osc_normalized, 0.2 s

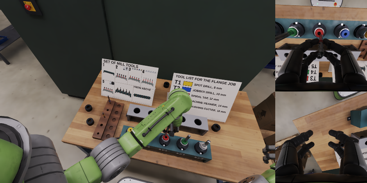R 353 -544 239, 0 1 -100, 29 96 0, 40, tips 19 -28 147, 18 28 147, -18 28 146, -18 -28 146. L 412 -76 224, 0 1 -100, -1 100 1, 7, tips 19 11 147, 18 -12 147, -18 -4 146, -18 7 146. Base. Camera 106 13 887, 60 13 -79, 21 -98 0

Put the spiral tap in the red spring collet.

[0.000, 0.000, 0.000, 0.000, 0.000, 0.000, 0.37, 0.000, 0.000, 0.000, 0.000, 0.000, 0.000, 0.000, 0.000, 0.000, 0.000, 0.000, 0.000, -0.017, -0.035, 0.004, 0.000, 0.000, 0.000, 1.00, 0.000, 0.000, 0.000, 0.000, 0.000, 0.000, 0.000, 0.000, 0.000, 0.000, 0.000, 0.000, 0.000, 0.000, 0.000]
